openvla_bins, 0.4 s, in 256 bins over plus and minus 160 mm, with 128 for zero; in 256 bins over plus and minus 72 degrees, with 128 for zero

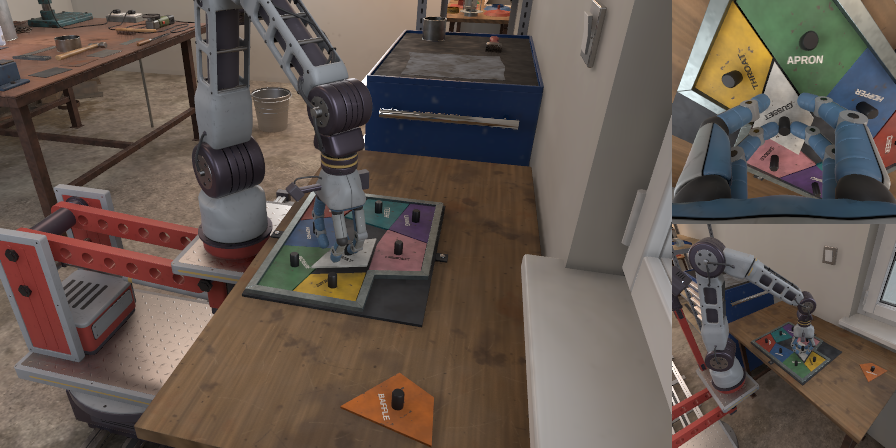R 6 37 940, 0 86 51, -43 -46 78, 30, tips 18 -23 147, 18 23 146, -18 14 145, -18 -14 145. Base. Camera 1352, 0 -86 -50

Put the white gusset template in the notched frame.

128 134 131 128 127 128 60 128 128 128 128 128 128 128 128 128 128 128 128 128 128 128
